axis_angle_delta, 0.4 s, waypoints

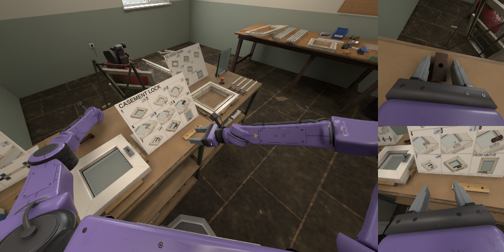R 486 32 1013, 27 81 -53, 95 -31 0, 59. L 635 730 894, 45 68 -58, 84 -55 0, 51. Base. Head 8 49. Camera 127 11 1497, 65 9 -76, 14 -99 0

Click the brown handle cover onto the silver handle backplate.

right position: 0.0 0.0 0.0; rotation: -0.20 0.30 -0.93 0.4
left position: 0.0 0.0 -0.1; rotation: -0.12 0.68 -0.72 0.7; gripper: 0.0
base: 0.0 0.0 -0.1
head: 0.2 0.0
